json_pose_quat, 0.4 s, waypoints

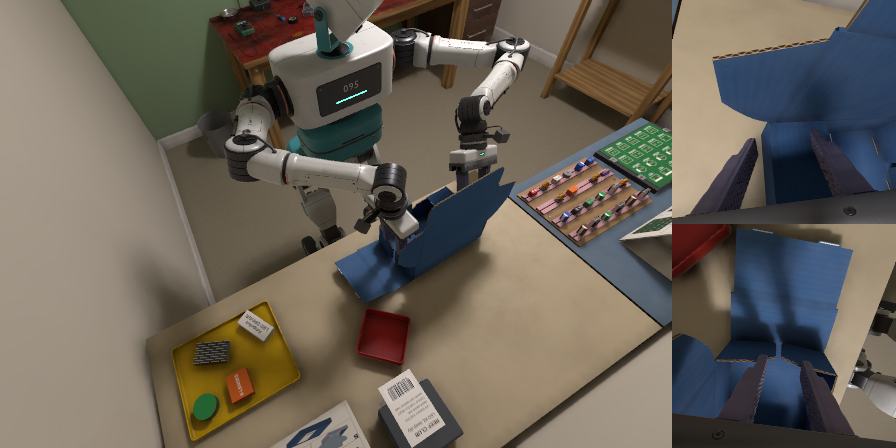R 523 -103 79, -5 12 -99, -100 -6 5, 42. L 559 122 88, 54 -25 -80, 5 -94 33, 68. Base. Camera 906 -395 824, -56 21 -80, 47 87 -10
{"right": {"position": [0.523, -0.103, 0.079], "rotation": [0.027, -0.726, 0.684, 0.062], "gripper": 0.042}, "left": {"position": [0.559, 0.122, 0.088], "rotation": [0.153, 0.946, 0.069, 0.276], "gripper": 0.068}, "base": [0.000, 0.000, 0.000]}

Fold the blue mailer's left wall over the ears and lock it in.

{"right": {"position": [0.525, -0.104, 0.068], "rotation": [0.026, -0.726, 0.685, 0.061], "gripper": 0.043}, "left": {"position": [0.563, 0.120, 0.051], "rotation": [0.028, 0.918, 0.041, 0.394], "gripper": 0.026}}
